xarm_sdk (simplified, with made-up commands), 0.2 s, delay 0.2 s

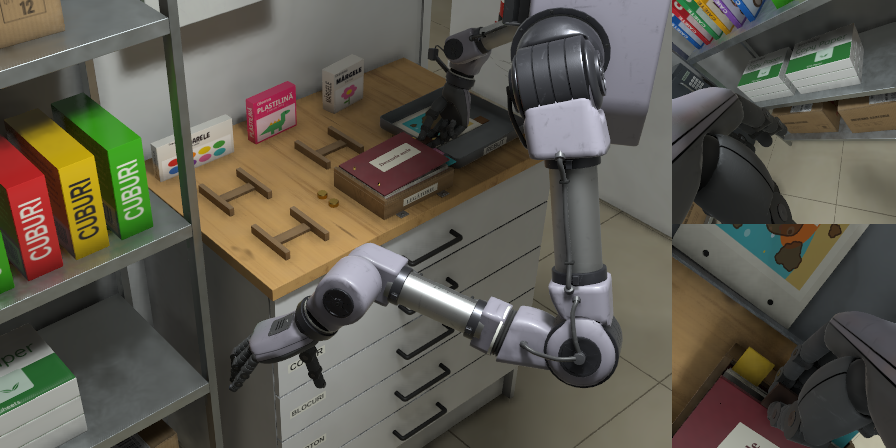R 295 -541 74, 53 68 -51, -29 -41 -86, 2, tips 16 42 122, 22 59 125, 5 59 125, -11 41 63, -27 38 57. L 381 347 179, 0 0 -100, -100 0 0, 96, tips 15 12 123, 26 -105 124, 5 -106 125, -16 -106 122, -40 -102 103. Base. Camera 66 1365 1239, 18 -79 -59, -98 -22 0
right.set_servo_cartesian([295.5, -540.9, 73.7, -120.4, -0.9, -37.1])
right.set_gripper_position(13)
right.move_thumb(15.6, 42.4, 122.2)
right.move_index(21.5, 59.0, 125.1)
right.move_middle(5.0, 58.9, 124.8)
right.move_ring(-11.4, 40.8, 62.9)
right.move_little(-27.2, 38.2, 56.9)
left.set_servo_cartesian([381.1, 347.3, 178.8, 180.0, 0.0, -90.0])
left.set_gripper_position(850)
left.move_thumb(15.0, 12.0, 123.1)
left.move_index(25.9, -105.4, 124.4)
left.move_middle(5.0, -106.2, 125.3)
left.move_ring(-16.1, -106.3, 121.7)
left.move_little(-39.7, -102.0, 103.2)
base.move(0.0, 0.0, 0.0)

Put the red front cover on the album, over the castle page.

right.set_servo_cartesian([300.1, -536.4, 67.5, -136.6, -0.3, -37.7])
right.set_gripper_position(153)
right.move_thumb(15.3, 31.8, 124.6)
right.move_index(21.6, 62.4, 125.5)
right.move_middle(5.0, 61.9, 125.1)
right.move_ring(-11.5, 39.8, 66.0)
right.move_little(-27.2, 37.2, 59.9)
left.set_servo_cartesian([381.2, 347.5, 179.0, 180.0, 0.0, -90.0])
